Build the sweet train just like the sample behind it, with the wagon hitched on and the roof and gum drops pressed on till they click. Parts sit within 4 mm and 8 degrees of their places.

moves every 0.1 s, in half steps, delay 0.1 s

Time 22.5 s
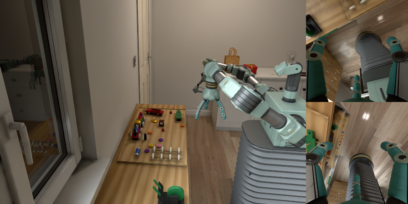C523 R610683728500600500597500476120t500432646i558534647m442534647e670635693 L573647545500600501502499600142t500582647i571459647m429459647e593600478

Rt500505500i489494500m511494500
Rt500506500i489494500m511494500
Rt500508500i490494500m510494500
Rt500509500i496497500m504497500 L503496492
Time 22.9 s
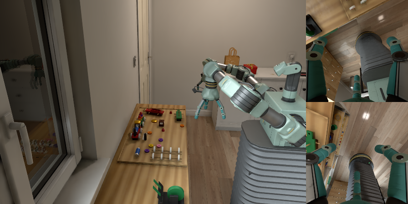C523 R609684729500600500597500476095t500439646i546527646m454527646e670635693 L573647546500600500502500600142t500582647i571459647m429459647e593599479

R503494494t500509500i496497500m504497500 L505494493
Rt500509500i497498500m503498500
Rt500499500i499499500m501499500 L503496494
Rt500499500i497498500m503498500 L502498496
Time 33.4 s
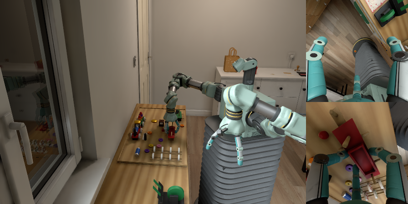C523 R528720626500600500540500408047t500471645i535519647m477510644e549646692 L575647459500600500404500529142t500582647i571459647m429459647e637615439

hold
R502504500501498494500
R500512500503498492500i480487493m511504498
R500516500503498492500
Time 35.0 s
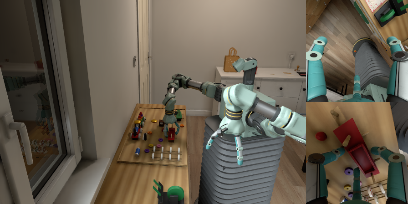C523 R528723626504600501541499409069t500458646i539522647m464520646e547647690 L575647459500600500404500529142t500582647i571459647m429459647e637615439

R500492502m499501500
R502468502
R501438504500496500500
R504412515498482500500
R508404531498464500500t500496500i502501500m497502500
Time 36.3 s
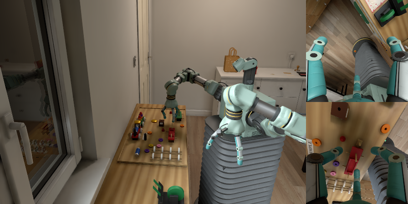C523 R532704648503600500597497477075t500454647i539522647m460523646e569641707 L575647459500600500404500529142t500582647i571459647m429459647e637615439

R516498579500406500500
R516498579498406502500
R516498579498404502500
R516498579498404502500
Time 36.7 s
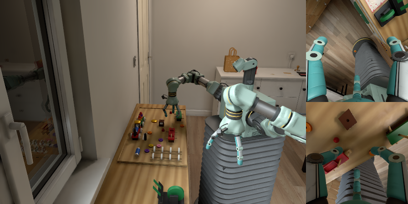C523 R535704664502600500591498541075t500454647i539522647m460523646e585650715 L575647459500600500404500529142t500582647i571459647m429459647e637615439

R517498577500404502500
R517498577500404500500
R517498577500404500500
R516498579500404500500e547526508
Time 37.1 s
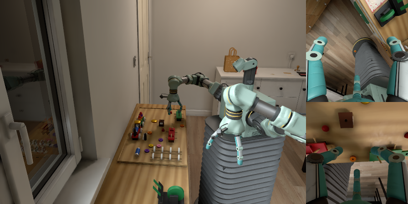C523 R537704676501600499559500581075t500454647i539522647m460523646e593655717 L575647460500600500404500529142t500582647i571459647m429459647e637615439

R516498579500406502500
R517498577500404502500
R517496577500404502500
R517496575500406502500e542498505
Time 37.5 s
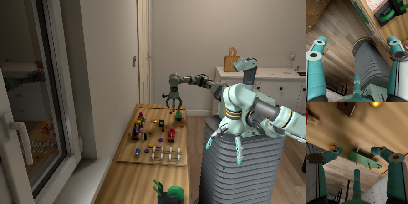C523 R540704692501600499497501600075t500454647i539522647m460523646e605658719 L575647460500600500404500529142t500582647i571459647m429459647e637615439

R516496566502418502500e530502502
R511498554502434502500e522500501
R508498533502460500500
hold
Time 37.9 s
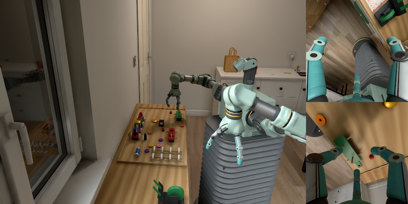C523 R542704703500600499454500589075t500454647i539522647m460523646e609659719 L575647460500600500404500529142t500582647i571459647m429459647e637614439

hold
hold
R502496498
B500501499
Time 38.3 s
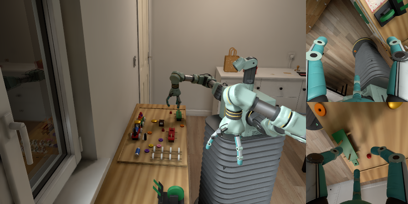C523 R542704705500600500447500585075t500454647i539522647m460523646e610658719 L575647459500600500404500529142t500582647i571459647m429459647e637614439

B503509489
B507521474
B510530464
B509528468
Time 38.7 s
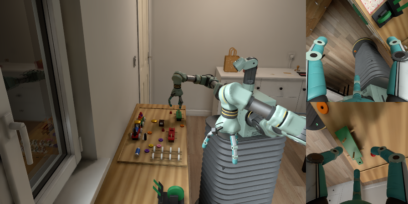C523 R550704704500600500453501588075t500454647i539523647m460523646e618658713 L567646457500600500407500535142t500582647i571459647m429459647e628614432

B505516483
hold
hold
hold
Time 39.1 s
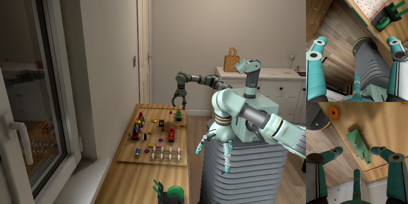C523 R553703699500600501455499589075t500454647i539522647m460523646e622658709 L563648452500600501408500538142t500582647i571459647m429459647e623614427

hold
hold
hold
hold
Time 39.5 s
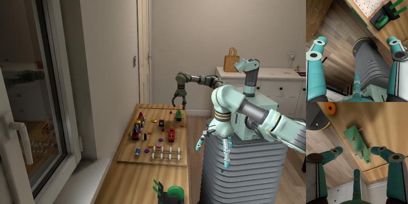C523 R554704701500600500456500590075t500454647i539522647m460523646e622658710 L563647454500600500408500538142t500582647i571459647m429459647e623614428

hold
hold
hold
hold
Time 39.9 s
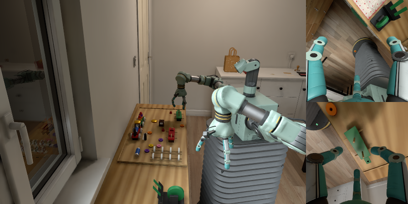C523 R554704701500600500456500590075t500454647i539522647m460523646e622658710 L563647454500600500408500538142t500582647i571459647m429459647e623614428

R504528497
R505556495
R507574495
R504570497e506524497
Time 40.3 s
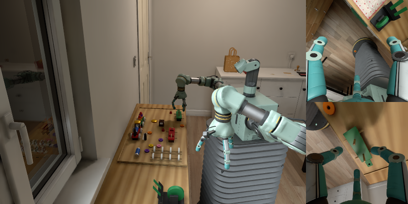C523 R554710701500600500456500590075t500454647i539523647m460523646e623659710 L563647454500600500408500538142t500582647i571459647m429459647e623614428

R504562499
R502552500t500504500i496498500m504498500
R502536500t500512500i490494500m510494500
R502518498t500512500i490494500m510494500
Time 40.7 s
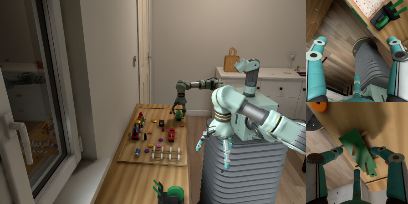C523 R554722701500600500455500590067t500458647i536521647m464521646e624663709 L563647454500600500408500538142t500582647i571459647m429459647e623614428

R502506498t500503499i496498499m503498500
Rt500503499i492496498m506497499
R502502500t500508497i486491495m512495496
Rt500511497i484490495m515494496
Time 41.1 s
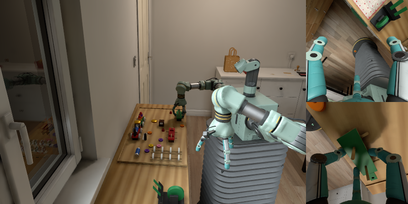C523 R554723700500600500456500590057t500464646i533519646m468517646e624663709 L563647454500600500408500538142t500582647i571459647m429459647e623614428

Rt500513497i481488494m516495496
R502494500500502500500i480488494m514498497
R500470498500510500500i482488494m512500497
R497446494500522500500m511502498
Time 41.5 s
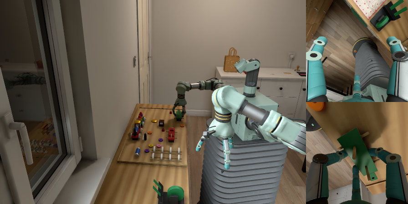C523 R554723700500600500456500590049t500469645i533519647m474511645e624663709 L563647454500600500408500538142t500582647i571459647m429459647e623614428

R490444483500548500500t500507498e482496502
R485460474500572500500m512503498e474502501
R480478467500590500500e466506500
R480488469502594500500i481486494m512504497e468504500
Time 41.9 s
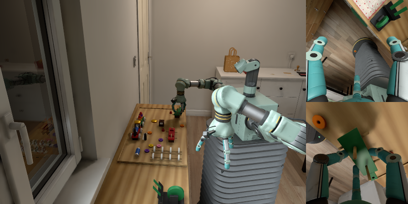C523 R552715697500600500487500599049t500470645i534519647m474512645e622662709 L563647454500600500408500538142t500582647i571459647m429459647e623614428

R480492469500596500500e470502500
R482492469500596500500e470494500
R480490467500596502500i478489493m510495496e470488500
R480492467500596502500e471476502
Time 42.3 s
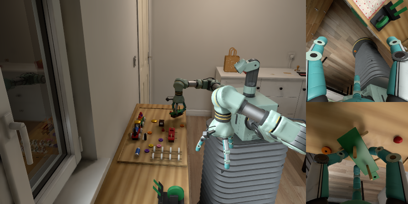C523 R548714692500600500545500589049t500470645i536518647m476513645e617663709 L563647454500600500408500538142t500582647i571459647m429459647e623614428

R480492467500596502500e466478500
R482492469500596500500i481489494m509500498e466478500
R480490469500596500500t500505498i483489494m508503498e468476500
R482492469500596500500i485489495m507504499e464478498
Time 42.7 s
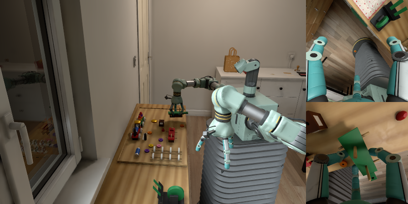C523 R544713686500600500587500549047t500470645i533520647m475509644e611659709 L563647454500600500408500538142t500582647i571459647m429459647e623614428

R480492467500596500500t500503499i486489496m506505499e466474500
R480492467500596502500t500504499i485489495m507504499
R482492468500596502500t500505499i483488495m508503498
R480492469500596502500t500506498i482488494m509502498
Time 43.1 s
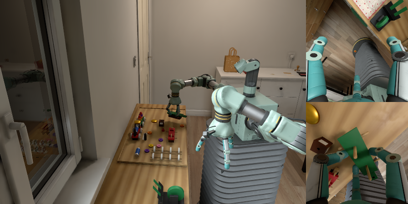C523 R540713681500600500600500492048t500470645i534519647m475510644e606655709 L563647454500600500408500538142t500582647i571459647m429459647e623614428

R480492469500596500500
R480492469498596500500i483488494m508503498
R482492468498596500500t500505499i484488495m507504499
R482494469500592500500t500504499
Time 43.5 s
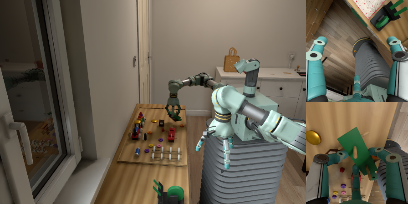C523 R536712674500600500573500432048t500470645i535519647m476510644e598650708 L563647454500600500408500538142t500582647i571459647m429459647e623614428

R485510474500576500500
R490524483500556500500i484489495m506504499
R497524492500532500500t500504499i485490495m506505499
Rt500503499m505505499
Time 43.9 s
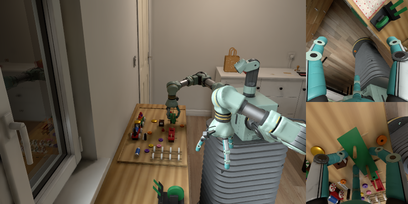C523 R534715671500600500542500409048t500470645i535519647m476511644e594649707 L563647454500600500408500538142t500582647i571459647m429459647e623614428

hold
Ri483492495m505500498
R502496498t500505498i481491494m506499498
R500498498t500506498i480490494m508499498
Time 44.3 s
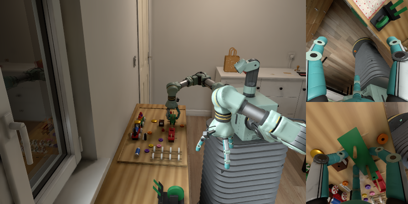C523 R534716671500600500540500409048t500470645i534519647m476510644e594649707 L563647454500600500408500538142t500582647i571459647m429459647e623614428

R498502500500502498500i481488494
R496510500499502496500t500507498i481487494m510501497
R498514500
R500518500t500506498i482487494
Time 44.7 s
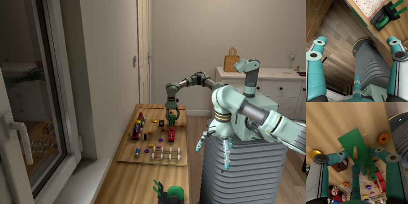C523 R533717671502600500540499408047t500470645i534520647m475509644e592648706 L563647454500600500408500538142t500582647i571459647m429459647e623614428

R500526500500500498500t500505498m509502498
R502532500t500504499i487491496m505501499
R502526500t500501500i495497499m502501500
R502514500t500499500i500501500m499501501
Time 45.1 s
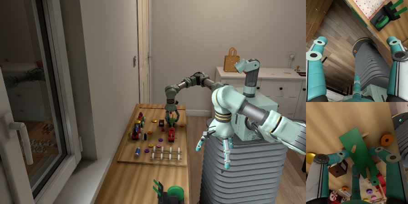C523 R533722671503600500540498408047t500471645i535519647m476508643e591648706 L563647454500600500408500538142t500582647i571459647m429459647e623614428

Rt500497500i501502500m497502501
R504502500t500496500i502502500m496503500
R504496500t500496500i503502500m495503500
R504492500t500490501i504503500m488510502
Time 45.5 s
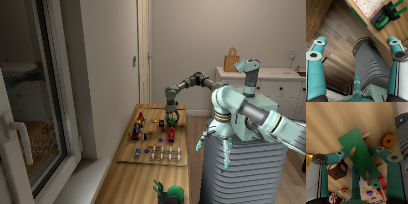C523 R533723671503600500540499408053t500467645i537521647m474509644e590649706 L563647454500600500408500538142t500582647i571459647m429459647e623614428

Rt500489501i501501500m486513503
R502494498t500489501i499500499m486514502
Ri498499500m489512502
Rt500498501m492509501
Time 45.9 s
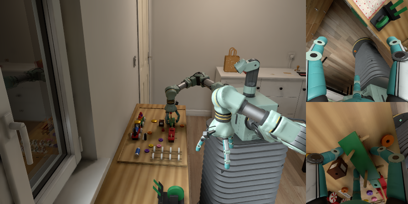C523 R533723671503600500540498408075t500454646i538522646m460523646e591649706 L563647454500600500408500538142t500582647i571459647m429459647e623614428

Rt500504500i495497499m506497500
Rt500511498i489493497m516489497
Rt500516497i483490496m523485495
Rt500499500i504502501m498500500
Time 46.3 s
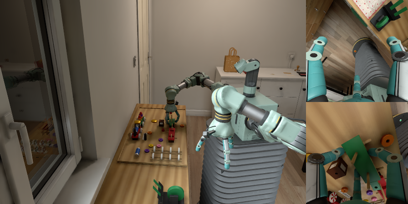C523 R533723671503600500540499408057t500462645i532518645m469516645e590649706 L563647454500600500408500538142t500582647i571459647m429459647e623614428

R502496498t500494502i507504502m492506502
Rt500492502i507504501m490509502
Rt500497501i503502500m495504501
hold
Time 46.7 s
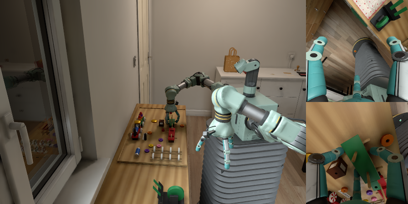C523 R533723670503600500540499408071t500456647i538522647m462522647e590649706 L563647454500600500408500538142t500582647i571459647m429459647e623614428

Ri499500500
Rt500501500m501500500
R500492500
R500482502
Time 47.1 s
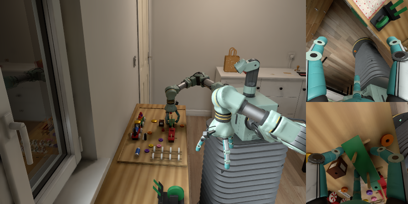C523 R533723670503600500540499408071t500457647i538522647m462522647e590649706 L563647454500600500408500538142t500582647i571459647m429459647e623614428

R498472502496500501500t500497500i502501500m498501500
R498466500489502505500
R501464494479504507500
R503464488468504510500
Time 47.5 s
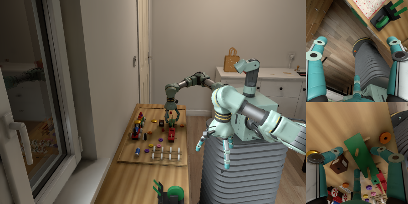C523 R532718670502600496539495408075t500454647i539523647m461523647e592649706 L563647454500600500408500538142t500582647i571459647m429459647e623614428

R503470488469504508500
R501482492479502505500i501500500
hold
hold
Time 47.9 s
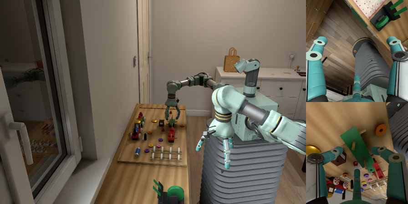C523 R532714668497598480538482409076t500454647i539523647m461523647e598651708 L563647454500600500408500538142t500582647i571459647m429459647e623614428

hold
hold
R504512500500500498500
R504526502
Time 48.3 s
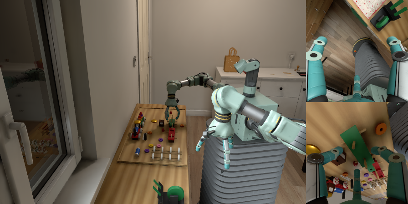C523 R532714668497598480538482409076t500454647i540523647m461523647e599651708 L563647454500600500408500538142t500582647i571459647m429459647e623614428

R502534500500500496500
R500530498t500505500i496498500m504497500
R502520496t500513500i489494500m510494500
R502510496m510494500
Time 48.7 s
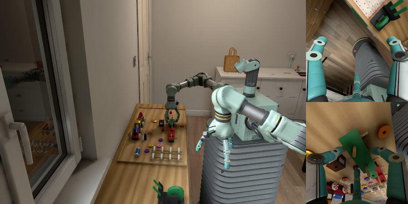C523 R532720668499598480537482409067t500459647i536521647m464521647e597651707 L563647454500600500408500538142t500582647i571459647m429459647e623614428

Rt500505499i494497499m506496499
R502502498t500506498i489494497m510495497
Rt500511496i483489494m515493495
Rt500512496i482489494m515494495
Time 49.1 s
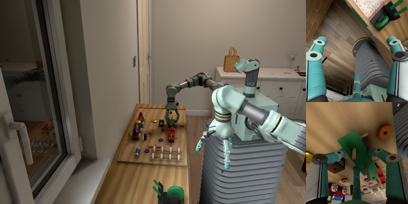C523 R532721668499598480537482409055t500465646i533519647m470515646e597651707 L563647454500600500408500538142t500582647i571459647m429459647e623614428

Rt500513496i480487493m515496496
Ri481487494m512500497
R504484500506500501500m512502497
R506470503512500499500
